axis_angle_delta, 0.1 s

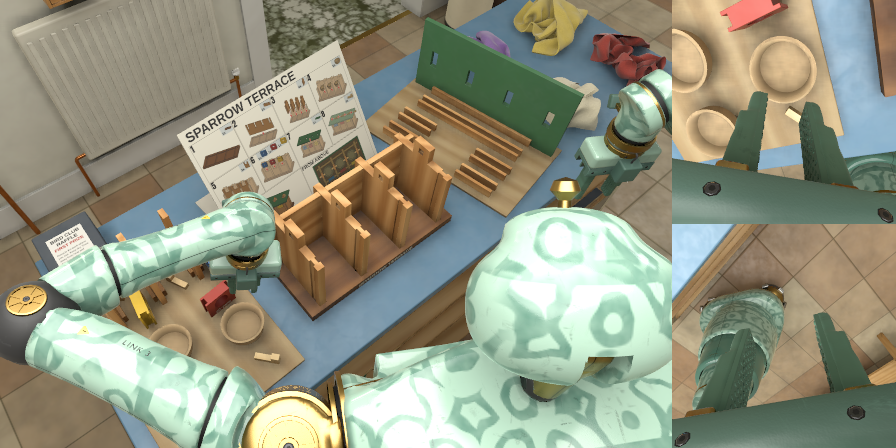R 414 -322 265, 1 0 -100, -1 -100 0, 44. L 358 314 176, 5 17 -98, 1 -98 -17, 26. Base. Camera -79 210 1005, 55 -8 -83, -14 -99 0

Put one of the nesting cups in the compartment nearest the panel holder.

right position: 0.0 0.0 0.0; rotation: 0.32 -0.22 -0.92 0.1
left position: -0.8 -0.9 -4.4; rotation: 0.90 -0.43 0.00 1.6
base: 0.0 0.0 0.0
